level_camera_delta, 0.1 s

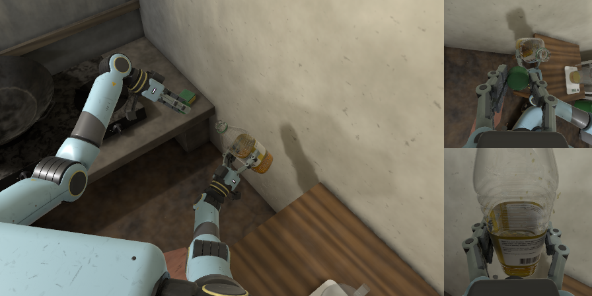R 74 986 729, 56 -21 80, 69 -42 -59, 76. L -119 820 758, 71 70 4, 47 -44 -76, 35. Camera 1146, -1 80 60, 100 1 0

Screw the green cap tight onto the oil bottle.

R479492525493493486490 L500500500500500500491
